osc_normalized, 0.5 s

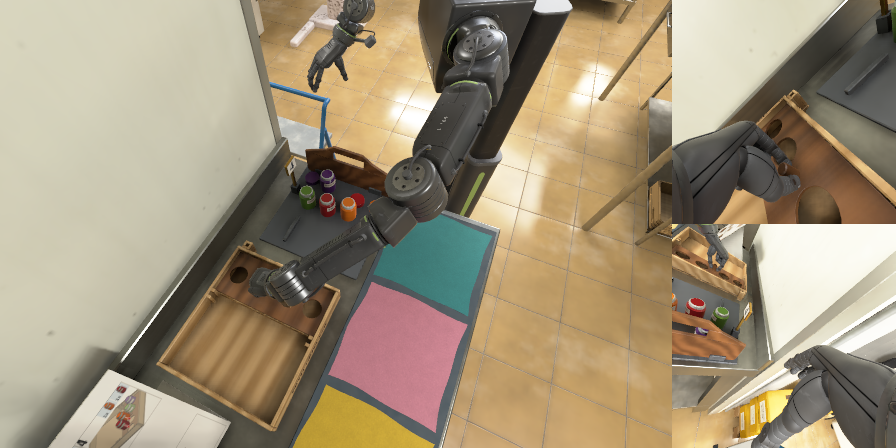R 378 -29 222, 0 0 -100, 92 39 0, 81, tips 13 -10 103, 18 89 104, 3 90 105, -11 90 102, -24 88 86. L 551 517 51, 0 0 -100, -86 51 0, 5, tips 14 -26 104, 13 -49 106, 5 -38 53, -9 -36 47, -18 -35 43. Base. Camera 381 839 857, 0 -53 -85, -100 5 -3

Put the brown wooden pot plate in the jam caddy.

[0.000, 0.000, 0.000, 0.000, 0.000, 0.000, -1.00, 0.000, 0.000, 0.000, 0.000, 0.000, 0.000, 0.000, 0.000, 0.000, 0.000, 0.000, 0.000, 0.000, 0.000, 0.000, 0.000, 0.000, 0.000, 0.000, 0.000, 0.000, 0.57, -0.002, 0.038, 0.000, -0.001, -0.075, -0.005, 0.000, 0.006, 0.019, 0.001, 0.014, 0.032, -0.002, 0.013, 0.032, 0.000, 0.000, 0.000]
